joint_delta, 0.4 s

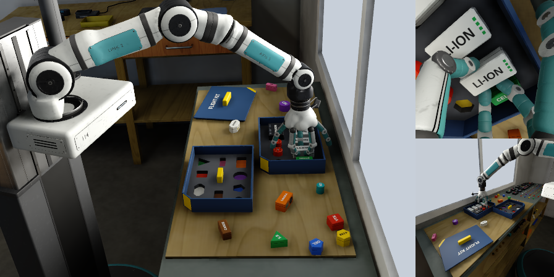R joints -35 68 59 -2 50 108, 635 393 853, 4 -1 -100, 31 -95 2, 31, tips 0 -24 147, 89 -29 145, 14 19 146, -14 19 146, -89 -29 145. Torso joints 761. Base. Camera 927 -915 1708, -37 78 -52, 92 38 -8

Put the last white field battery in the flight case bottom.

R500501499500500500503t500499500i500500500m501501500r499501500l499500500 B500500500
